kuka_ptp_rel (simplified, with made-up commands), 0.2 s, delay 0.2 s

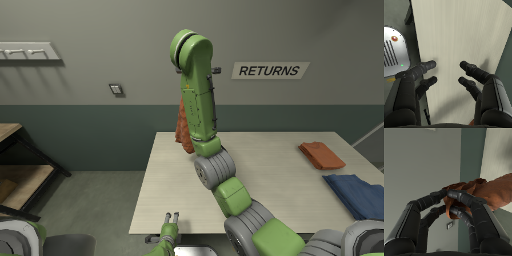R joints -29 37 57 66 104 133 -39, 646 -4 681, 84 -2 -54, -54 1 -84, 0, tips 19 -8 144, 18 6 144, -18 8 144, -18 -8 145. L joints -74 -50 14 128 117 98 45, 253 92 127, 56 -1 -83, 83 0 56, 45, tips 19 30 147, 18 -31 147, -18 -30 147, -18 31 147. Torso joints 839. Base. Head 0 43. Camera 115 2 891, 73 0 -68, 0 -100 0

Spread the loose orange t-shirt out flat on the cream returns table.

R: PTP_REL {A1 1.20, A2 -2.84, A3 0.10, A4 3.71, A5 4.91, A6 -0.73, A7 -1.14}
L: PTP_REL {A1 0.07, A2 -0.03, A3 -0.03, A4 0.02, A5 0.06, A6 -0.10, A7 0.02}
L: GRIP(45.4)
